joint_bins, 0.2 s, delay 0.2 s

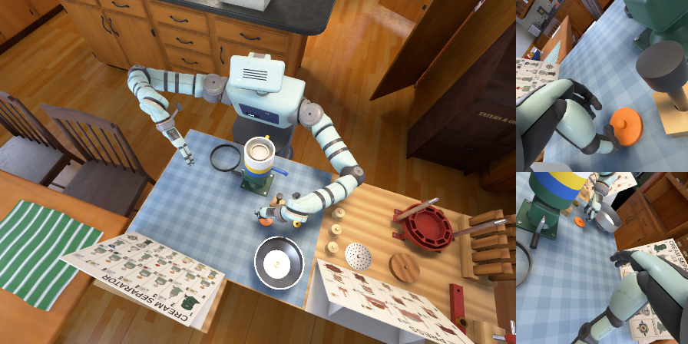R joints 100 94 -47 119 136 -81 25, 498 -202 201, 0 0 -100, 58 81 0, 81, tips 13 -30 90, 18 108 91, 3 109 93. L joints 82 68 -46 95 131 -83 -15, 592 181 49, 0 0 -100, -18 98 0, 16, tips 14 -19 91, 14 -60 92, 5 -36 63. Torso joints 76. Base. Camera 876 213 970, -45 -13 -88, -33 94 3

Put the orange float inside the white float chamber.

128 128 128 128 128 128 128 254 128 128 128 128 128 128 128 128 128 122 126 128 127 122 133 123 53 128 128 128 128 128 128 128 128 128 128 128 128 128
